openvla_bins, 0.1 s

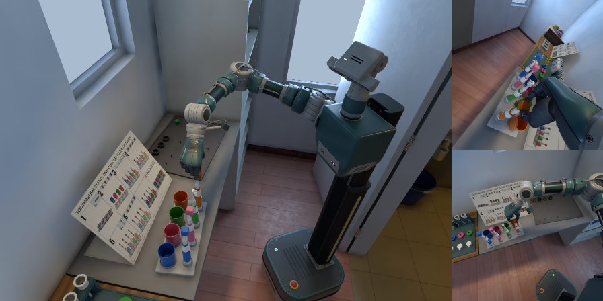R -105 88 1064, -3 75 66, -14 65 -74, 6, tips 16 31 124, 16 59 126, 6 45 63, -10 43 56, -22 42 51. Base. Camera 1002, 2 -75 -66

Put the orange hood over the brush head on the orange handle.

127 128 128 128 128 128 0 128 128 128 128 128 128 128 128 128 128 128 128 128 128 128 128 128 128
